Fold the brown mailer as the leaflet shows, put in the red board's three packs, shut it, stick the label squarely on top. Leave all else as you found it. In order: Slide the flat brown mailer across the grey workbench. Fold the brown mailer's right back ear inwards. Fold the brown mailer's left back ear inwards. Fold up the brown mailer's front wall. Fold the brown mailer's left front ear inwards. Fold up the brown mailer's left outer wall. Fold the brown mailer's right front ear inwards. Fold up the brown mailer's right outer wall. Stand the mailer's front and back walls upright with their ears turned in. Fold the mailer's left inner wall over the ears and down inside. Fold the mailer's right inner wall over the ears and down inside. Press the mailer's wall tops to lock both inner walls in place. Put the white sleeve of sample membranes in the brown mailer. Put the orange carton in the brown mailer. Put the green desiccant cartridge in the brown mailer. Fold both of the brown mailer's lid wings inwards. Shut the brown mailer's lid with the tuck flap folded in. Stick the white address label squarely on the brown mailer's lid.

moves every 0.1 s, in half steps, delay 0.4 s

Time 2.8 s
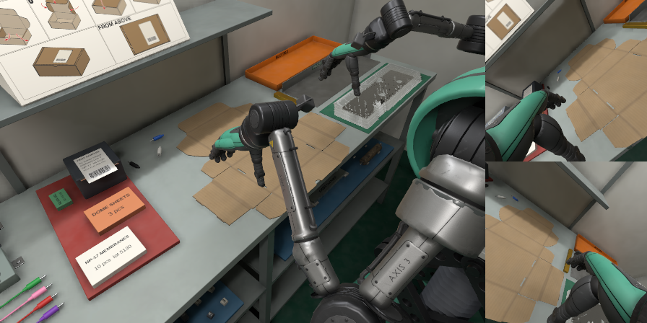C542 R564614456500600500436501577096t515488623i521606624m504606625r487607622l472604602e656589470 L499625385500600500564499423096t515512623i521394624m504394625r487393622l472396602e537623300

hold
B498500505
B492501519
B484502537
B477502553
B472502562
B471502564
B474502560
B479501550
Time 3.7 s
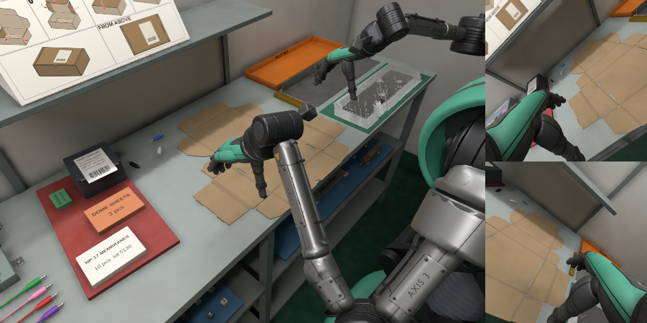C542 R559615448500600499430501572096t515488623i521606624m504606625r487607622l472604602e652589469 L499625373501600499569499428096t515512623i521394624m504394625r487393622l472396602e542623293

B486501534
B493501516
hold
hold
hold
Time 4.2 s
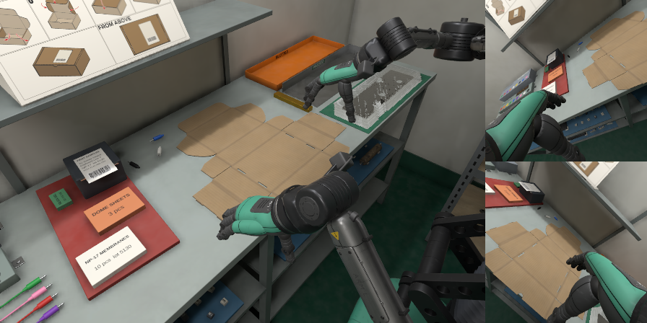C542 R551614421500600500417500555096t515488623i521606624m504606625r487607622l472604602e636589461 L508624335500600500583500444096t515512623i521394624m504394625r487393622l472396602e567623266

hold
hold
hold
hold
hold
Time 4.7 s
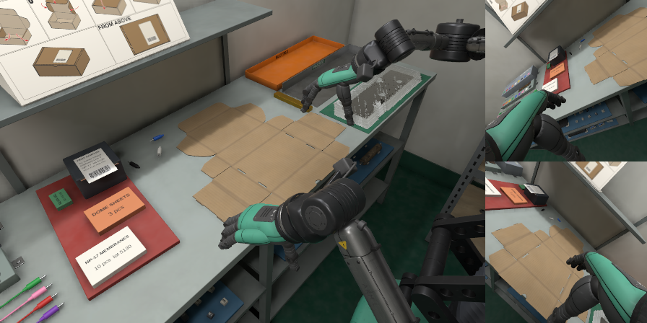C542 R550614420501600500416501554096t515488623i521606624m504606625r487607622l472604602e634589460 L508625333501600500584499445096t515512623i521394624m504394625r487393622l472396602e570623263

Lt504498501i500498499
Lt531479502i501490496m500493499r500498499
Lt555449491i503474485m500482496r499488496l498497498
Lt552423470i505467478m500469489r497480491l494491493
Lt517414455i504474478m500469485r496469480l490483485
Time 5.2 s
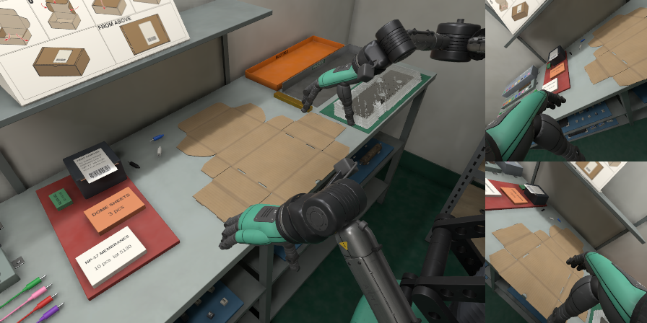C542 R550614420500600500416501554096t515488623i521606624m504606625r487607622l472604602e634589460 L508625333501600500584499445096t515512623i521394624m504394625r487393622l472396602e570623263

Lt488436462i503484484m500475483r496477483l491484485
Lt479466480i501494493r498487489l494490489
Lt486488494i501497496m501493493r499494494
Lt492495498i500499499l498497496
Rt504502501i500502499 Lt495497499i500497496l499498497
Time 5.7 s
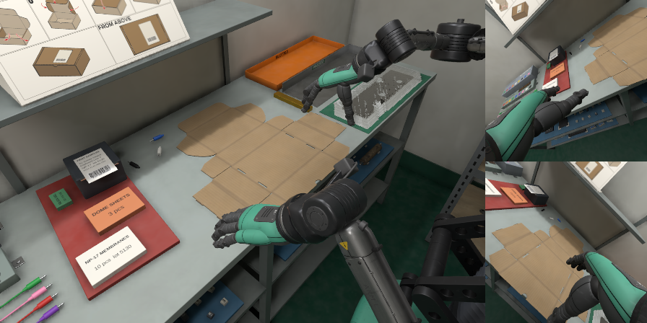C542 R550614420500600500416501554096t515488623i521606624m504606625r487607622l472604602e634589460 L508625333501600500584499445045t578419587i526361603m504358612r484364606l465384594e570623263

Rt531521502i501510496m500507499r500502499 Lm500499499
Rt555551491i503526485m500518496r499512496l498504498 Li500499498l500498497
Rt553577470i505533478m500531489r497520491l494509493 Lt500499499i500499499
Rt517586455i504526478m500531485r496531480l491515487 Li500499499
Rt488565462i503516484m501522486r496523483l491515485 Lt501500499
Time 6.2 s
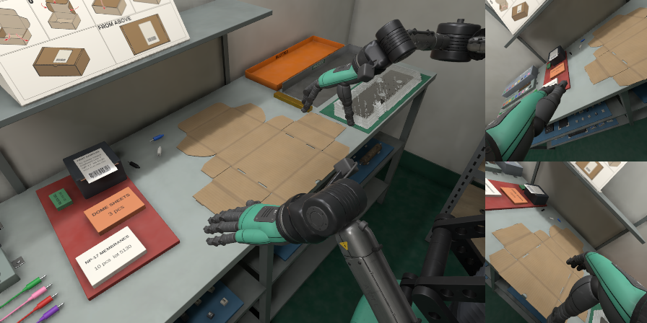C542 R550614420500600500416501554096t519490624i521606624m504607625r487607622l472604602e634589460 L508625333501600500584499445029t556397575i526358599m505347602r482355598l461379588e570623263

Rt479534480i501506493m501511491r498513489l494510489 Lt499500500i501499498
Rt486512494i501503496m500508492r499506494
Rt491505498i500501499l498503496 Li500498497
Ri500501499 Li500499499
R496498501500498500500i500501498 Li500499499
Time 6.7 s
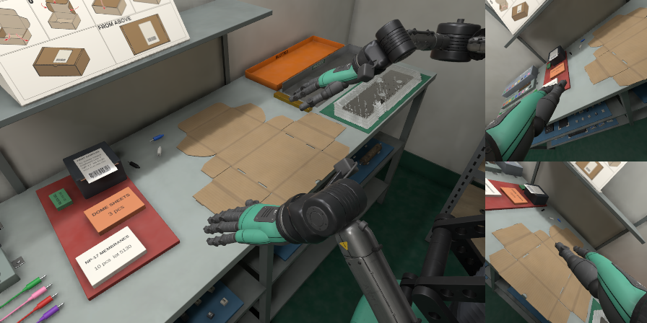C542 R550614420500600500416501554034t568595578i526641600m504647608r483641602l463618591e634589460 L508625333501600500584499445029t556396574i526358599m505347602r482355597l461379588e570623263

R491496505498496502500i500501498e501518494 Li500499499
R483494511497492505500i500502497e504536489 Li500499498
R477496520497492507500e508546485 Li500498497
R474498532497492508500e511554480 Ll499498497
R477502548497492508500e517564475
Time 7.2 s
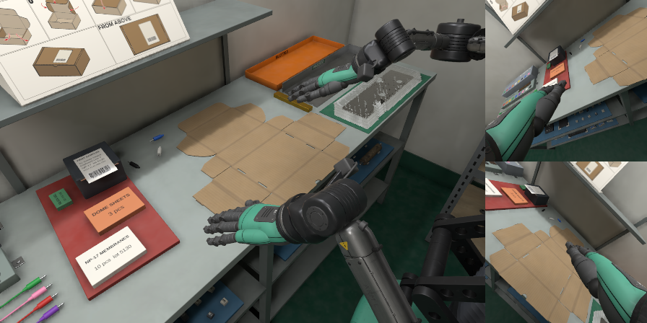C542 R550614420500600500415500553029t555603575i526641600m504653602r482645598l461620589e634589460 L508625333501600500584499445029t555396574i526359600m505347602r482355597l461379588e570623263

R483514565497494508500e524572468
R492526584499498506500e531574463
R509542602503502504500e538572458
R527560613504506499500e544570455
R543574617505508493500e548564453
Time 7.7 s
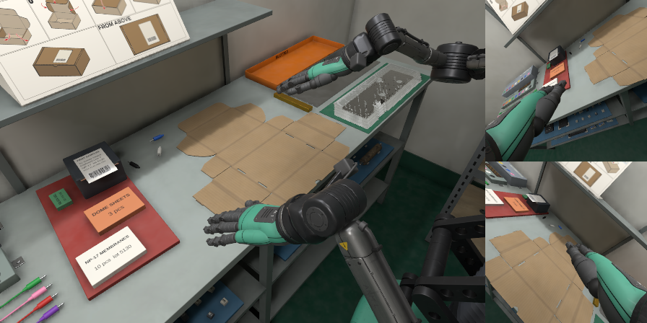C542 R543614428494600496412497547030t555603575i526643597m504653602r482645598l461620589e636601456 L508625333501600500584499445028t555396574i526360601m505347602r482355597l461379588e570623263

R559582613506510489500e548556453
R570584603506510489500e548546457
R574580588506510487500e545536461
R569568569506508487500e536526468
R553548547504506489500e525518476
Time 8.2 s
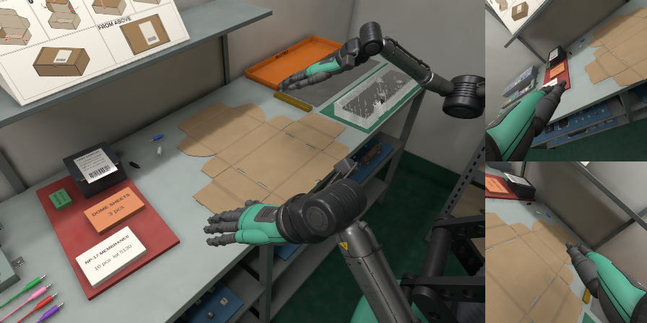C542 R549628457495600498413497550030t555603575i526643597m504653602r482645598l461620589e646620445 L508625333501600500584499445028t555396574i526360601m505347602r482355597l461379588e570623263

R532528526503504493500e514510486
R512510510
R502502502502500498500
hold
hold
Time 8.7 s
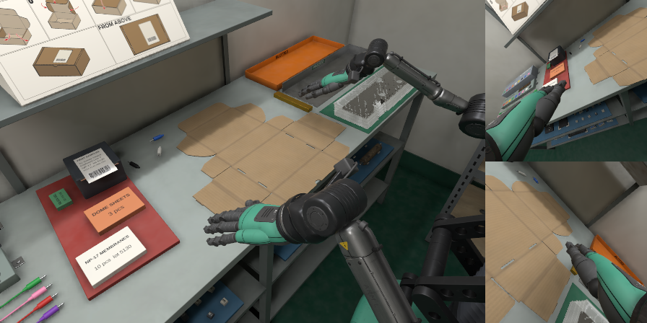C542 R566646476505600502417503556030t555603575i526643597m504653602r482645598l461620589e657629435 L509625333501600500584499445028t555396574i526360601m505347602r482355597l461379588e570623263

Rl500503497
hold
R500498498
Rl499502498
Rl499502498
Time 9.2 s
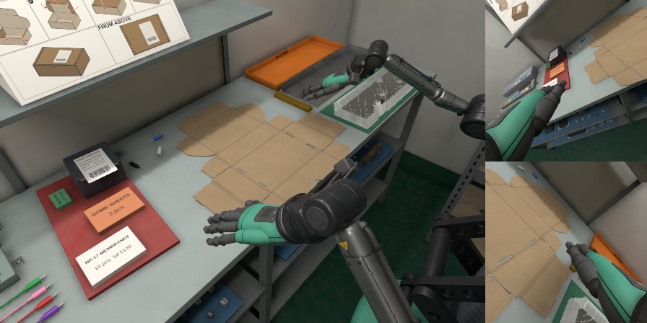C542 R567647476506600502417504556030t555603575i526643597m504653602r482645598l461620589e658629434 L508625333501600500584499445028t555396574i526360601m505347602r482355597l461379588e570623263

R500498500l499502498
hold
hold
R500538500l500499501 L482498529500516500500
R500572500 L462500556500532500500
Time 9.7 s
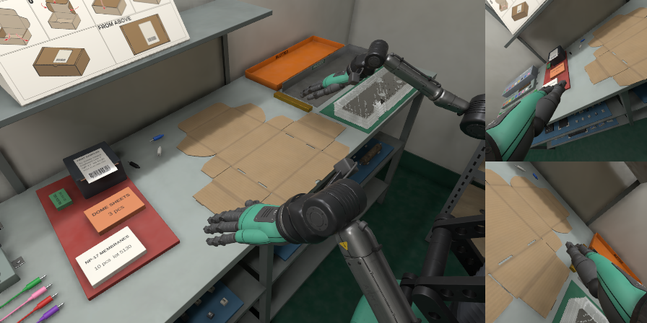C542 R567646476506600502417504556030t555603575i526643597m504653602r482645598l460624584e657629435 L508625333501600500584499445028t555396574i526360601m505347602r482355597l460379588e570623263

R500560500 L450500570500538500500
L446502575502538502500
L447508579502538502500
L449518580500536502500
L451534582500530500500
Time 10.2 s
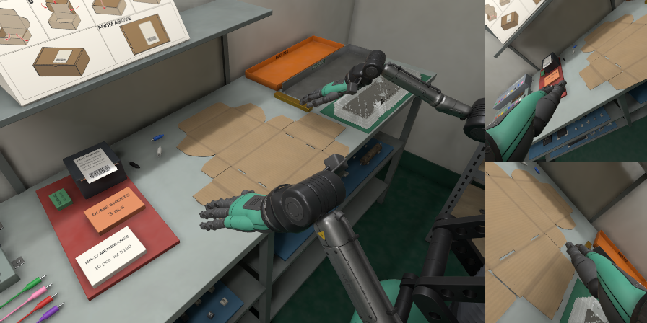C542 R567655476506600502418504556030t555603575i526643597m504653602r482645598l460623585e659630433 L503625340501600499575499433028t555396574i526359601m505347602r482355597l460379588e564621265

L455550581500522500500
L463562578500518500500
R500500500 L466570574500514502500
L468574573500512502500
L468574573500512500500l500498497
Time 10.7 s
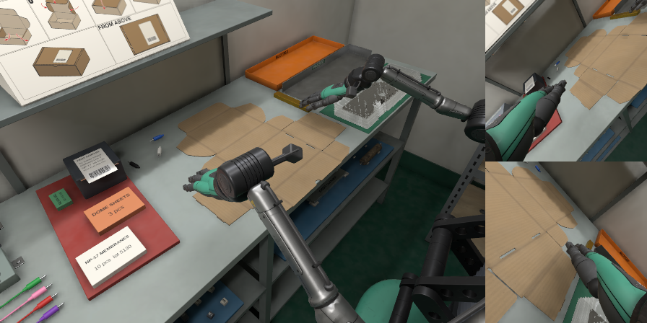C542 R567656476506600502418504556030t555603575i526643597m504653602r482645598l460623585e660631432 L490630361501600499551498414028t555396574i526359601m505347602r482355597l460379588e549617280

L469574575498512500500
L470570571498510502500
L482544545500506502500
hold
L500500500
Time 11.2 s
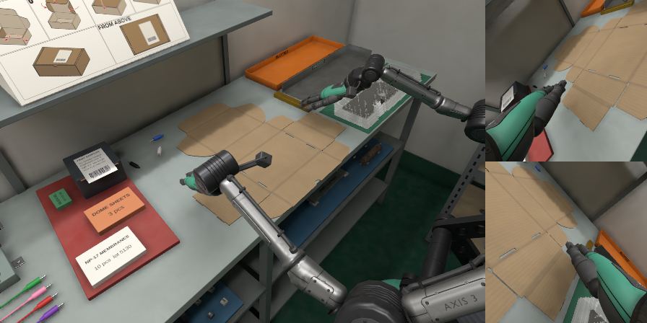C542 R567656476506600502418504556030t555603575i526643597m504653602r482645598l460623585e660631432 L481649380502600497539496408028t555396574i526359601m505347602r482355597l461379587e544617298

hold
R500502500 L500504500
R496522499500498500500 L498524498
R492542497 L497542494
R491544495 L499544492500498500500
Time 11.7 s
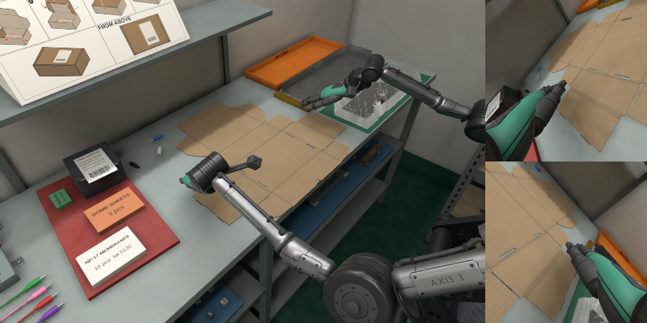C542 R567656476506600502417504556030t555603575i526643597m504653602r482645598l460623585e660631432 L478656388502600497536496407028t555396574i526359601m505347602r482355597l461379588e543615308

R495534497 L499536494
R500526498 L500528498
R502522498 L502522500
R504514497 L505512495
R507506493 L511508490i501498497
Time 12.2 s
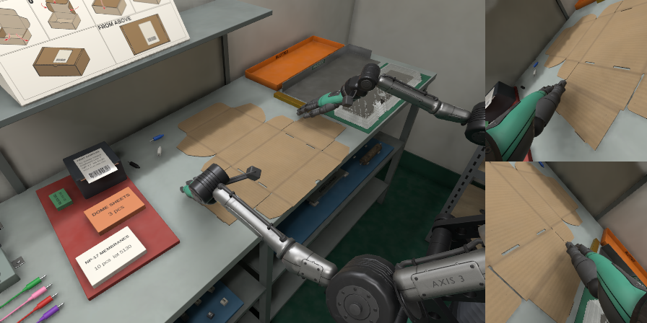C542 R565664476506600502417504556030t555603575i526643597m504653602r482645598l460623585e659631430 L477664387502600497537496407028t555396574i526359600m505347602r482355597l461379588e544617308

R509502493 L512506488i501498497
R511500490i501499501 L512504488i502498497m500502502
R514500486m501498503 L516504484
R519502481 L521502479i502499497m500502503
R525500476m501497504 L527502474i502499497
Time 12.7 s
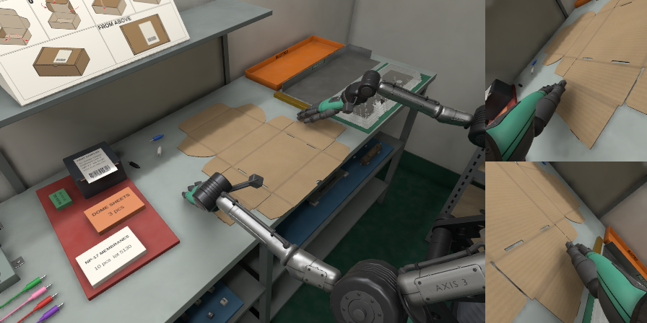C542 R566668475505600503417503556031t555603575i526644596m504655600r482645598l460623585e661632429 L479668386501600498537498407030t555396574i526357598m504345600r482355597l461379588e546619307

R528500474i500499502m501498503 L530502471i501499497m501503504
R530502471m501497504 L532502469i501499496
R534502469 L534502467i501499495l499498497
R536502467i500499500m500494506 L537502464i500500498m501503504
R537502464i500499501m500494506 L539502464i499500501
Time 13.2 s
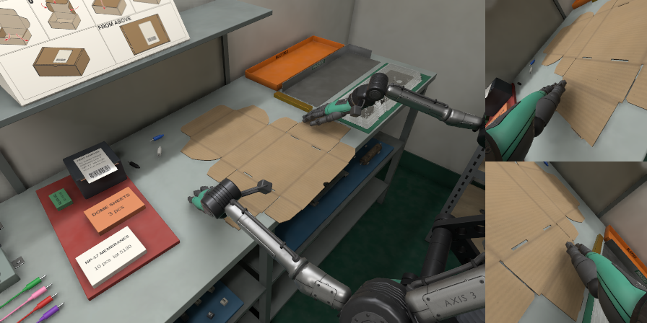C542 R571667470505600503417503556031t555603575i527644596m504655601r482645598l460623585e666633426 L483668382501600498537498407030t555396574i527357598m504345600r482355597l461379587e548621301

R537502464i500500499m500496504 L537502464i499499501m501504504
R536502467498500498500i500499500m501498502 L536502467498502498500i500501502m501506506e525508464
R532504469i499500500 L534502469m501505505
R530502473i500501500 L530504469m501504504
R527502476 L527504474
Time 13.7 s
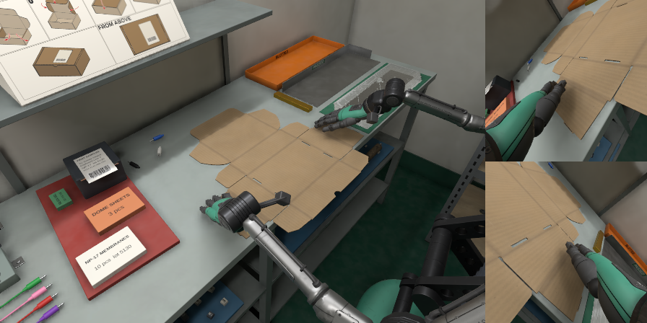C542 R580667462505600503417502556030t555603575i527643597m504653602r482645598l460623585e676634421 L492668373501600498537498407031t555396574i527356595m504345601r482355597l460379588e554625290

R519502481i500499501 L521502479
R510502488i500500499m500496504 L512502488
Ri500500499 L505502495
Ri500499501
Lm502504505
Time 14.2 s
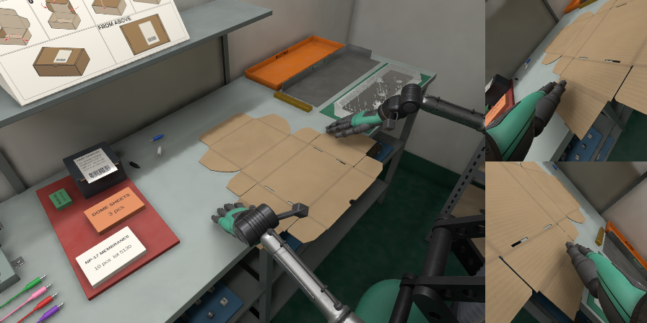C542 R588667454505600503417502556031t555603575i527644596m505654601r482645598l460623585e685632416 L500668366501600498536498407030t555396574i527357596m504346601r482355597l460379588e560626281

R501500504498498498500m500496505 L504498499498502498500
R505492523498484500500m500495505 L513470508498516498500m502505505
R511484547496472503500m500496505 L529442516498530498500m502505505
R511478561495466505500m500497503 L546446513500538500500m500500501
R505476564495464505500m500501499 L563472503500540500500m499497497
R499478563497464507500m500503497 L572490498502540500500m499497497
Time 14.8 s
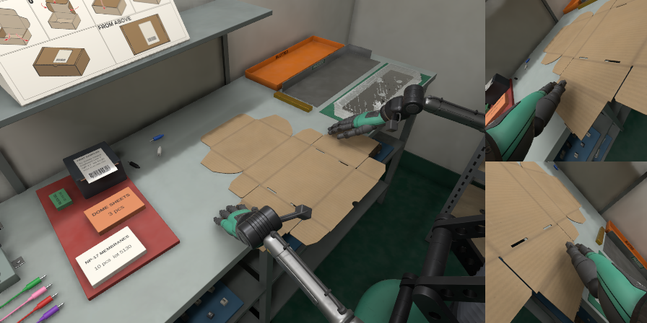C542 R589667454505600503417503555030t555603575i527644596m504654601r482645598l460623585e687632415 L501668365501600498536498407030t555396574i527357596m504346601r482355597l460379587e561626279

R489484562499464506500m500504496e485476551 L574496495502540498500m499500499
R472496561499464508500e466486547 L573498499502540498500m499500500
R458508561497466510500 L573498501502540500500
R448516562498466512500 L574498505502540500500m500501500
R444516561500466512500 L576500507502538498500m500500499
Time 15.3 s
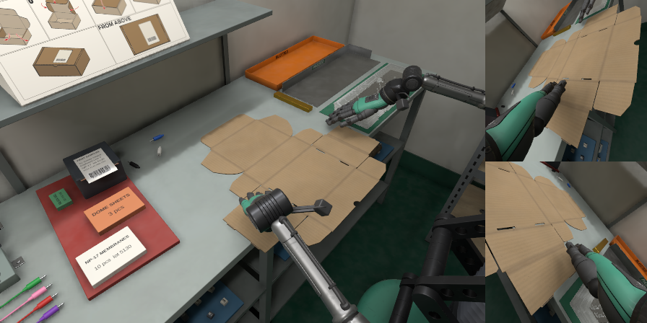C542 R590663468501600500404501528029t555603575i527643597m505651604r482645598l460623585e690623430 L514658367500600498504498400029t555396574i527357596m505349605r482355597l460379587e559623275

R440518559500466512500 L576516507502534498500m500500499
R440518557500466512500 L576532507500528498500m500494493
R439518555502468512500 L561542505500520500500
R441516553501470510500 L543544504500512500500
R459510536501478508500 L523538503
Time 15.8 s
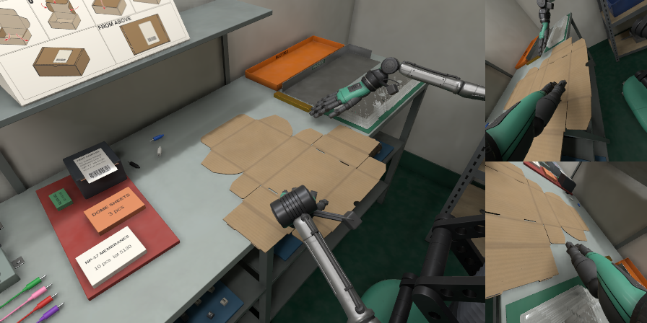C542 R579664484492600498400492496030t555603575i527643597m505653602r482645598l460623585e675621442 L534658367499600500468500405027t555396574i527357596m504353609r482355597l460378587e560623272

R482504515 L508530501500502498500
L502524500m501497496
R502500500 L500522502m501497495
R482506486500496502500 L498516502m501497495
R453516466497488507500 Lm501497495
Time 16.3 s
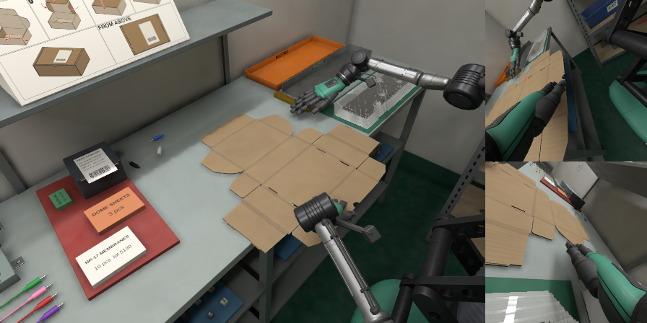C542 R563668497483598494407482469030t555603575i527643597m505654602r482645598l460623585e647614450 L548667369500600500453500412028t555396574i527357596m504349606r482355597l460378587e564625272

R435520453495484509500 Lm500497494l500498497
R434514447497486510500 Lm500497494
R436508447497490510500 Lm500497494
R438508446496492511500 Lm499498494r500499499
R456506462497494507500 L500500500m499497494
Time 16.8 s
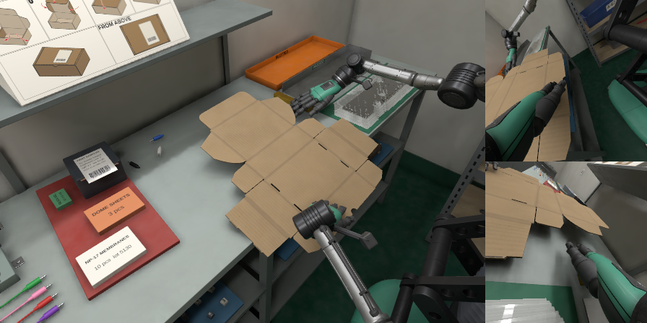C542 R559670494481598492409480465030t555603575i527643597m505654602r482645598l460623585e642614449 L548672369500600500453500412029t555396574i527357596m505348605r482355597l460378587e565626273

R482502485 Lm499498495r499499499
R498498498 Lm500501501r499501501
Lm500501502
Lm500501503
L508488499500494500500m500501503r500501500
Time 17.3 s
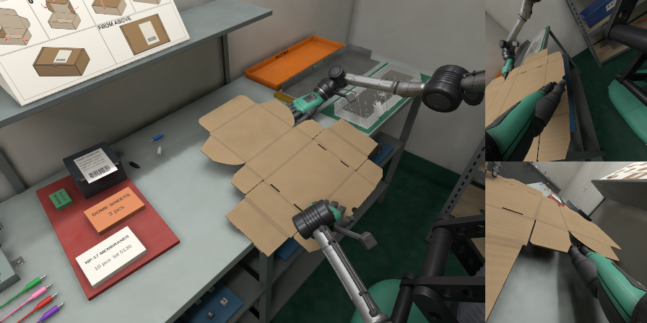C542 R542673481474596487414471457030t555603575i527643597m505654602r482645598l460623585e630613444 L548672369500600500452500412030t555396574i527357596m505346599r483353596l461378587e565626273

L518472497500486500500e516502486
L525464508500478500500r500501501
L528464524500472500500
L520466542498466500500
L514472555498466500500
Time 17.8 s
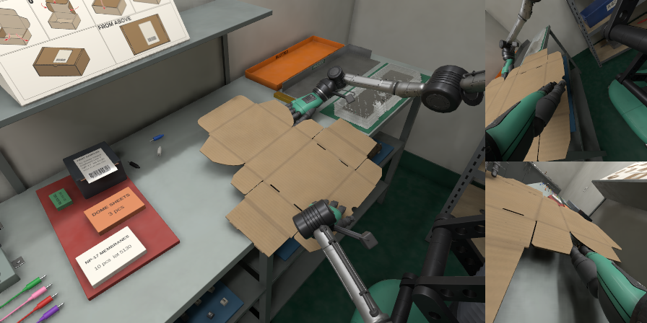C542 R542673481474596487415471457030t555603575i527643597m505654602r482645598l460623585e630613444 L548671369500600500454500411030t555396574i527357596m504346601r482354596l461378587e566626272

L513476563498466500500
L513478565498466500500
L514476567498466500500
L512476567498466500500
L512478569500466500500
